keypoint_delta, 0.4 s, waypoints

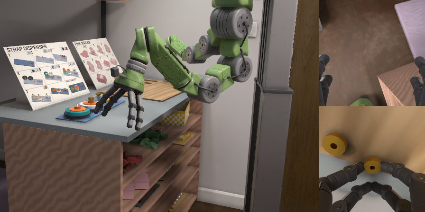R 88 420 2417, 1 94 34, -100 0 2, 20, tips 18 -17 146, 18 19 145, -18 5 146, -18 -6 146. L -119 316 1101, -33 91 -26, -75 -8 66, 126, tips 18 74 147, 18 -74 147, -18 -74 147, -18 74 147. Base. Camera 449, 1 24 97, 100 -3 0

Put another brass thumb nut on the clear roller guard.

R500495499485499501513499501t500505499i500491498m500491496r500509496 L500500500500500500500500500 B500500500
